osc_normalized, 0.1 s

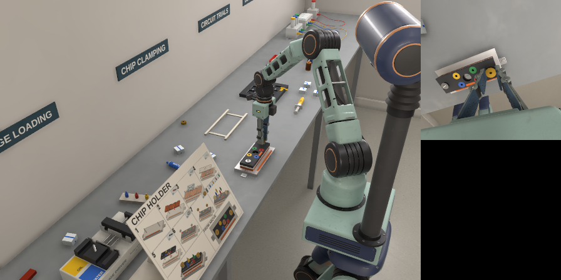R 429 -329 73, 0 1 -100, -9 -100 -1, 25. Base. Camera -97 1028 1011, 42 -73 -55, -88 -48 -4

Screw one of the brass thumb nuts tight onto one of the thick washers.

[0.000, 0.000, 0.000, -0.003, 0.001, -0.338, 0.71, 0.000, 0.000, 0.000]
